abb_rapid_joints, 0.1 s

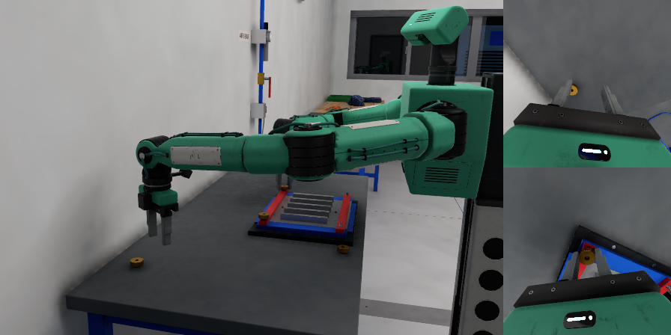R joints 73 41 -80 112 77 -93 124, 527 -160 907, 0 0 -100, -82 -57 0, 30. L joints 87 47 -92 61 91 -85 -113, 724 462 930, 0 -1 -100, -81 59 -1, 58. Torso joints 628. Base. Camera 250 1453 1356, 23 -95 -23, -97 -24 1
T_ROB_R: MoveAbsJ [72.7,41.2,-79.7,111.7,77.2,-93.4,124.5], vmax, fine, tool0;
T_ROB_R: g_MoveTo 30.4;
T_ROB_L: MoveAbsJ [87.2,47.1,-92.3,60.6,91.1,-84.9,-112.8], vmax, fine, tool0;
T_ROB_L: g_MoveTo 57.7;
Set_torso [628.4];
Set_base [0.0,0.0,0.0];

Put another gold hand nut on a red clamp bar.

T_ROB_R: MoveAbsJ [72.7,41.2,-79.8,111.8,77.2,-93.5,124.9], vmax, fine, tool0;
T_ROB_R: g_MoveTo 17.5;
T_ROB_L: MoveAbsJ [86.4,44.0,-91.5,50.1,90.8,-84.7,-108.2], vmax, fine, tool0;
Set_base [-0.1,0.1,0.0];
